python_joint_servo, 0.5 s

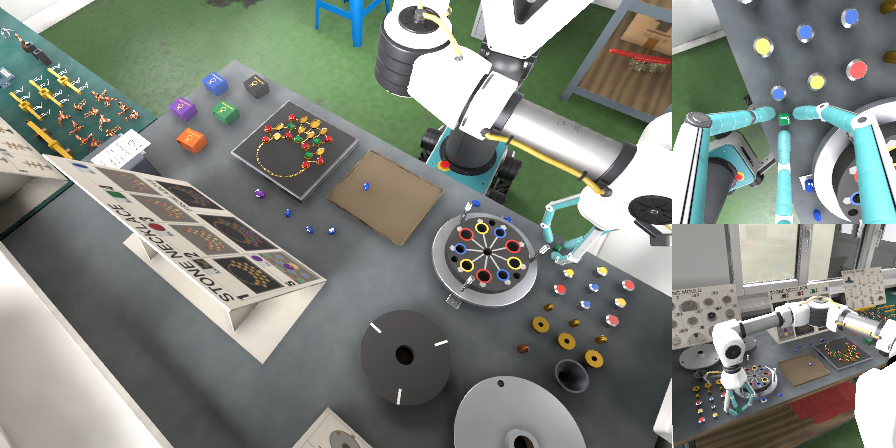R joints 104 -11 -95 74 -87 86 -40, 457 259 12, 0 0 -100, 57 -82 0, 25, tips 0 -19 199, 16 10 199, -16 10 199. Torso joints 188. Base. Camera 898 60 668, -37 -29 -88, -51 86 -7
arm.servo_j([1.812, -0.192, -1.650, 1.293, -1.527, 1.499, -0.700])
arm.gripper.move(0.025)
arm.move_thumb(0.000, -0.019, 0.199)
arm.move_index(0.016, 0.010, 0.199)
arm.move_middle(-0.016, 0.010, 0.199)
torso.move(0.188)
base.move(0.000, 0.000, 0.000)

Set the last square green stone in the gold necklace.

arm.servo_j([1.811, -0.191, -1.651, 1.295, -1.528, 1.498, -0.699])
arm.gripper.move(0.013)
arm.move_thumb(0.000, -0.011, 0.199)
arm.move_index(0.012, 0.007, 0.199)
arm.move_middle(-0.011, 0.006, 0.199)
